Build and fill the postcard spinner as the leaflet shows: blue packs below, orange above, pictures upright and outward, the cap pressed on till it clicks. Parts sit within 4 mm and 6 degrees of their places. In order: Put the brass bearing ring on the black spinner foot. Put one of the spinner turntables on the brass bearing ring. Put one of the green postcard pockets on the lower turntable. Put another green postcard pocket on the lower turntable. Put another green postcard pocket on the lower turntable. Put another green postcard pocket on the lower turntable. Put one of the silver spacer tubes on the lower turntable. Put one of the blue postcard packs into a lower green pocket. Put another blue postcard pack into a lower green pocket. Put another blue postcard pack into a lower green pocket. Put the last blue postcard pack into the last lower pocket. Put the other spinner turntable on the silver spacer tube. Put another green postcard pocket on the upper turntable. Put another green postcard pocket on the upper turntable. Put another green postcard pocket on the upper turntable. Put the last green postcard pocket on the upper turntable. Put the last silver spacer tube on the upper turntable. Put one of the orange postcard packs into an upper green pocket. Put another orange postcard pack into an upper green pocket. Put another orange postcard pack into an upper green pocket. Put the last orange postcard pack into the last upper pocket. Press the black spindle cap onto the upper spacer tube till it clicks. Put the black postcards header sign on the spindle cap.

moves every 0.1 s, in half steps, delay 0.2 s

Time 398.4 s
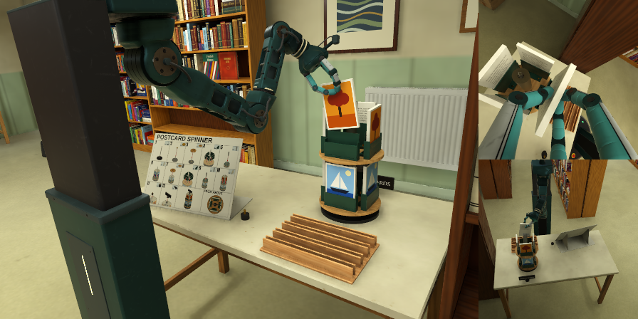C519 R570544521553576463437506422005t500483653i507504650m493504649e502556504

R503528507
R503524507
R501518506
R494514506
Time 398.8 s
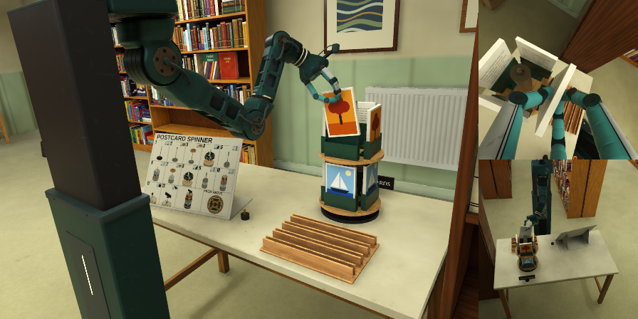C519 R571549522554576463437506422005t500483653i507504650m493504649e500560503

R491510506
R491506506502500501500
R495504504504500505500
R505502496508500510500
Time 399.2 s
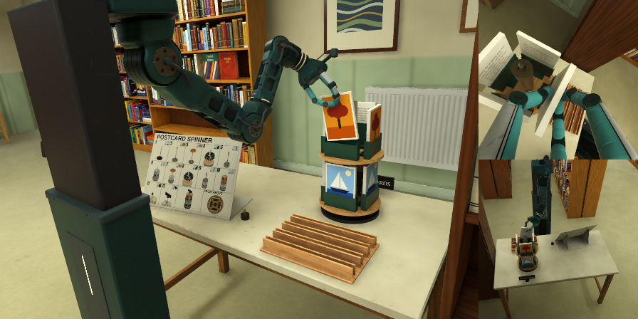C519 R569552523553576463437506422005t500483653i507504650m493504649e498561502

R515504488513500513500i487492491m510493493
R518510483514500514500
R517516482513500513500i487492491m510493493
R512524486508500510500i487491491m510493493
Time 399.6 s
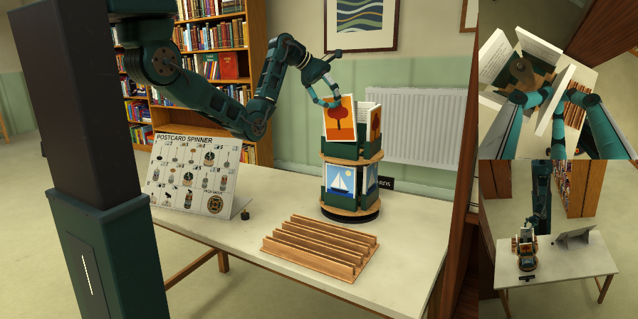C519 R572554521546584470437507423005t500483653i507504650m493504649e503559500

R508532491504500505500i487491491m510493493
R503536495i487491491m510493493
R501532496i487491491m510493493
R499526497i487491491m510493493
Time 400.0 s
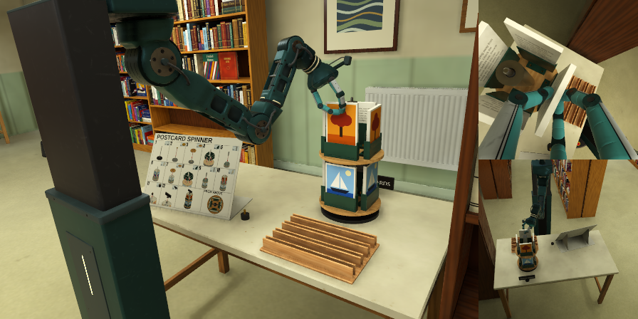C519 R573560519543586472436506423005t500483653i507504650m493504649e503562496

R501520498i487491491m510493493
R500510500i487491491m510493493
R500504500i487491491m510493493
Ri487491491m510492493
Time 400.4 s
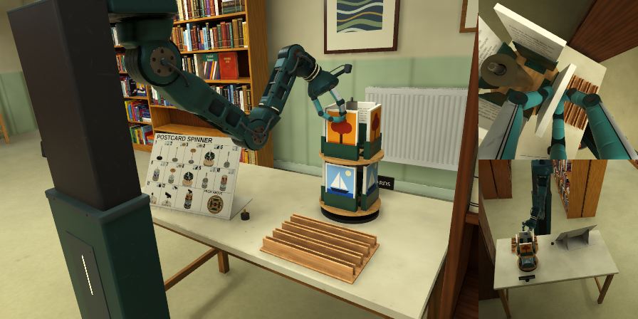C519 R573564519543586472436507423005t500483653i506504650m493504649e502564495

Ri487491491m510492493
R500500500500498500500t500518491i487491491m510492493
R501500498500496500500i487491491m510492493
R503500495500492500500i487491491m510492493
R504500493500492500500i487491491m510492493
